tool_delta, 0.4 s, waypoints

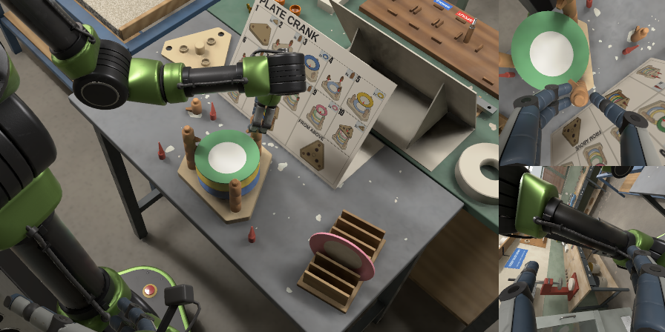R -188 599 202, -76 32 57, 51 84 21, 126, tips 0 -75 146, 12 74 147, -12 74 147. L 16 1008 790, -24 97 -2, 1 3 100, 26, tips 0 20 146, 12 -23 146, -12 -22 146. Base. Camera 2019, 0 84 55, 100 0 0

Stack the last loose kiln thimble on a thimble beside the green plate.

R500500500500500500500 L515503457500499500513t500508500i500496500m500495500 B500500500
